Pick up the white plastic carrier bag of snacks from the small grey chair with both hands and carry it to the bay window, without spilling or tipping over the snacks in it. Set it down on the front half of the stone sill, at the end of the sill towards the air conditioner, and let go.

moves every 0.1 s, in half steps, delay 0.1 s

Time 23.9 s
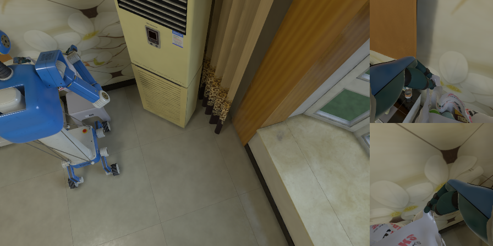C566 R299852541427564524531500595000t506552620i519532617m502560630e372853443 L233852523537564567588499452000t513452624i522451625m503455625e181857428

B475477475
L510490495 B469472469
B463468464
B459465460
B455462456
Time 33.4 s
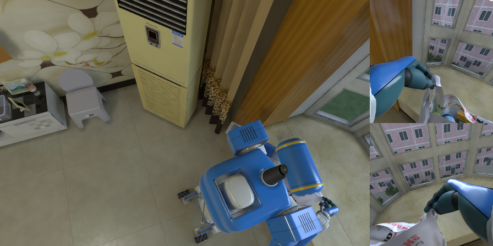C566 R717852281517564575597501477000t508560616i519533618m504564631e624853201 L694853345570565469460500408000t514452624i523450626m504455625e595857389

hold
hold
hold
hold
hold
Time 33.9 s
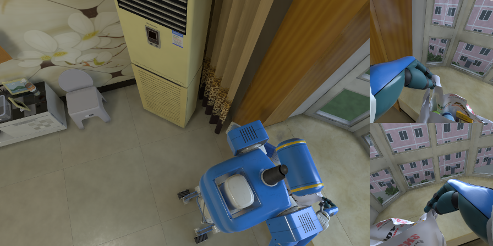C566 R717852281517564575597501477000t508559616i519533617m504564631e625853200 L694853345570565469460500408000t514452624i523450626m504455625e595857389

hold
Ri499491494
hold
hold
hold
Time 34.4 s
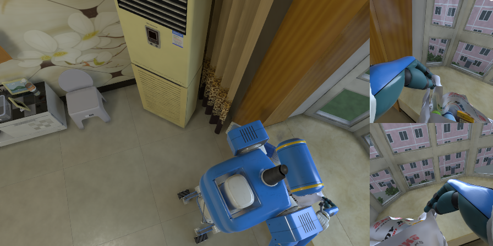C566 R717852281517564575597501477000t508559616i519533618m504563631e625853200 L694852345570564469460500408000t514452624i523450626m504455625e595857389

hold
hold
hold
hold
hold
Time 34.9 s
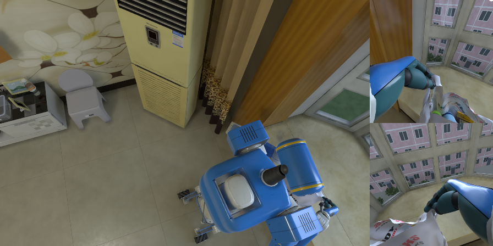C566 R717852281517564575597501477000t508559616i519533618m504563631e625853200 L694852345570565469460500408000t514452624i523450626m504455624e595857389

hold
hold
hold
hold
hold
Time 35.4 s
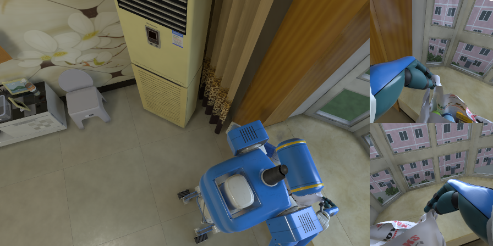C566 R717852281517564575597501477000t508559616i519533618m504563631e624853201 L694853345570565469460500408000t514452624i523450626m504455624e595857389

hold
hold
hold
R506498511498502499500 L505498512
R516496524498504499500 L517496526
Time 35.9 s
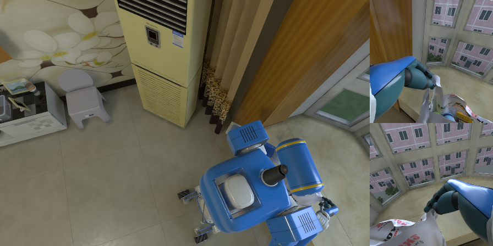C566 R717852281517564575597501477000t508559616i519533618m504563631e625853200 L694853345570565469460500408000t514452624i523450626m504455624e595857389

R524502537500506500500 L525502538
R531502543500508500500 L533500544i494529483
R532502546498510499500 L535500549e510482528
R533500547498510499500 L535500549e513480527
R532498546500510500500 L535498549e512480526
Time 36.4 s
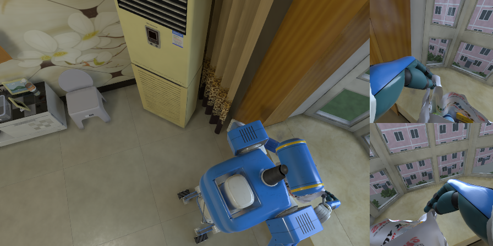C566 R726854292523564573595500470000t508559616i519533618m504563631e634861214 L703854356570564469460500408000t514452624i523450626m504455625e597853395

R533504547500508500500 L535504549e511484520
R533498547500510497500 L537496548e514484520
R532502546498510499500 L536502547500498500500e514484517
R533498547498510499500 L536498547e514484517
R533502544500508500500 L533502547e514484517
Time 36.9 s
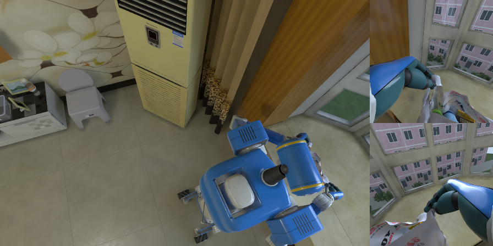C566 R736856304528564571593501463000t509559617i519533618m504563631e643864229 L713856367570565470460499408000t514452624i523450626m504455625e600849399

R532502546501508498500 L536500547e515486516
R530500545498510499500e543496539 L534498546e515484516
R533502547498510499500e552492532 L536500547e517484514
R534498546498510499500e552490532 L536496547e519484514
R533504544500508500500e549488532 L536502544e519486511
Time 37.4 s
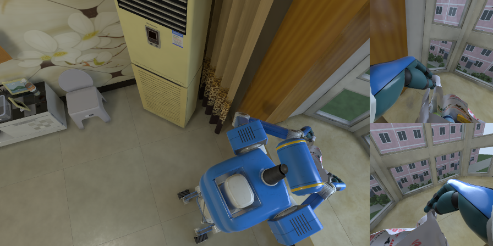C566 R744857314533564569590500456000t509559616i519533618m503563631e651864237 L722857378570565470461499408000t514452624i523450625m504455624e604846402

R533498544501508498500e553484527 L536498547e522484511
R531502543500508500500e557480523 L533502547e521484510
R534500543500510497500e556478524 L536500547e523486510
R531510540498510499500e545482531 L534506543e523486507
R530516539500508500500e539482528 L534512543501498498500e523490504
